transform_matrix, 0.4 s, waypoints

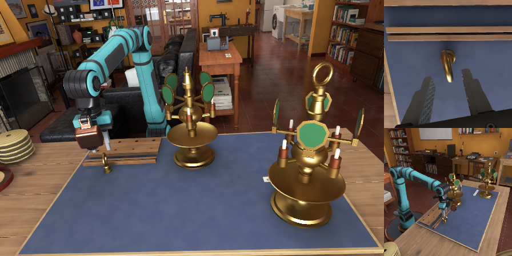R 695 104 964, 0 0 -100, -46 89 0, 36. Base. Camera 1294 641 1405, -83 -29 -47, -28 96 -8
matrix: -0.888 -0.460 -0.003 0.695 -0.460 0.888 -0.002 0.104 0.004 0.000 -1.000 0.964; gripper: 0.036
base: 0.000 0.000 0.000

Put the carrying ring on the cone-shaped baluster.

matrix: -0.884 -0.468 0.001 0.694 -0.468 0.884 0.002 0.105 -0.002 0.001 -1.000 0.902
